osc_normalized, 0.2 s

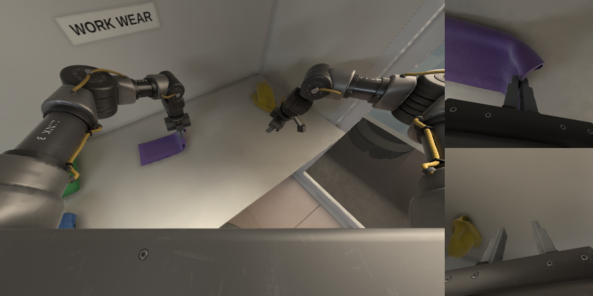R 596 -232 146, 32 12 -94, -79 59 -20, 46. L 612 216 60, -3 6 -100, 38 -92 -7, 5. Base. Head 0 56. Camera 121 1 666, 56 0 -83, 0 -100 0

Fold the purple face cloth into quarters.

[0.000, 0.000, 0.000, 0.000, 0.000, 0.000, 0.17, -0.014, 0.030, 0.048, -0.024, -0.012, 0.000, 1.00, 0.000, 0.000, 0.000, 0.000, 0.000]
